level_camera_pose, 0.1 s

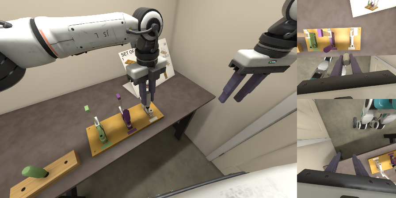R 301 268 264, 0 100 0, -100 0 -8, 50. L -4 311 296, 0 100 -2, 78 1 63, 27. Base. Camera 1336, 0 72 70, 100 0 0
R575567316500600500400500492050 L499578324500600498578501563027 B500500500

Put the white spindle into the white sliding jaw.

L503582332500600500566500575000
